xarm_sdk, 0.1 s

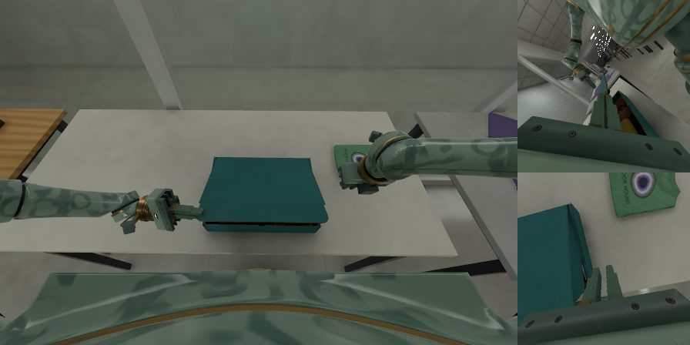R 374 -257 196, 24 -1 -97, -1 -100 0, 11. L 287 154 201, -13 -99 5, -41 0 -91, 2. Base. Head 0 57. Camera 99 0 691, 54 0 -84, 0 -100 0
right.set_servo_cartesian([374.1, -257.2, 196.1, 179.9, -13.9, -0.8])
right.set_gripper_position(84)
left.set_servo_cartesian([287.2, 154.4, 200.8, -86.7, -24.0, 171.5])
left.set_gripper_position(15)
base.move(0.0, 0.0, 0.0)
head.move(0.0, 57.3)

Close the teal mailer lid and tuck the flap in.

right.set_servo_cartesian([374.2, -257.1, 195.8, 179.9, -13.9, -0.8])
left.set_servo_cartesian([286.6, 154.5, 197.6, -87.3, -20.6, 171.7])
left.set_gripper_position(0)
base.move(0.1, 0.0, 0.0)
head.move(0.0, 57.2)
